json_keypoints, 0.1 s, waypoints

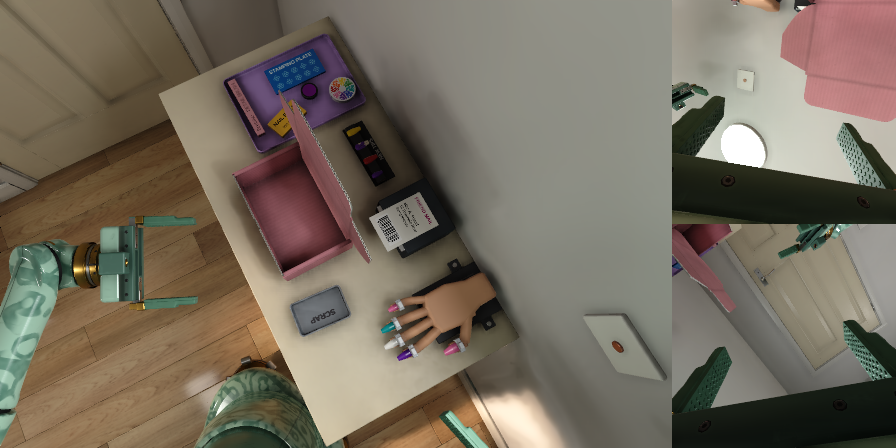R 393 -89 344, 13 99 -7, -93 14 34, 110. L 369 322 238, 69 -72 -9, 72 68 12, 110. Base. Camera 452 90 897, 16 14 -98, 65 -76 0
{"right": {"points": [377.3, -207.5, 352.8, 452.9, -98.1, 321.9, 332.3, -79.5, 366.7]}, "left": {"points": [285.6, 407.8, 249.1, 415.5, 366.1, 245.8, 321.6, 277.6, 230.0]}, "base": [0.0, 0.0, 0.000]}

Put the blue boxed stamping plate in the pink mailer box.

{"right": {"points": [377.4, -208.0, 352.7, 452.9, -98.6, 321.8, 332.3, -80.0, 366.7]}, "left": {"points": [285.5, 407.4, 249.2, 415.5, 365.7, 246.0, 321.7, 277.1, 230.1]}, "base": [0.6, 7.8, -0.010]}
